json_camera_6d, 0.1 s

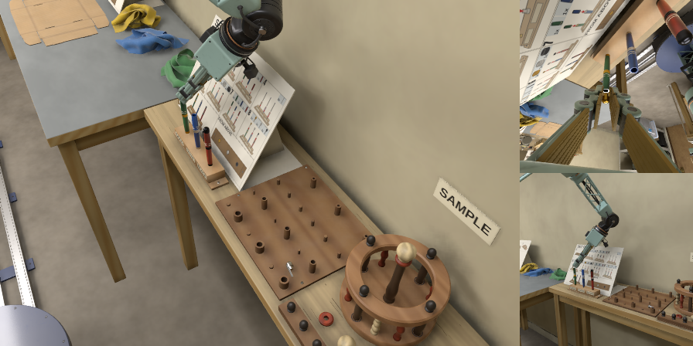R -186 -207 1195, -56 36 75, -49 59 -65, 14. Camera 869, 0 -71 -71
{"arm": {"position": [-0.186, -0.207, 1.195], "rotation": [0.667, 0.728, 0.159, -0.486, 0.587, -0.648], "gripper": 0.014}}

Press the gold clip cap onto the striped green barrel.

{"arm": {"position": [-0.186, -0.199, 1.202], "rotation": [0.669, 0.726, 0.157, -0.487, 0.588, -0.645], "gripper": 0.000}}
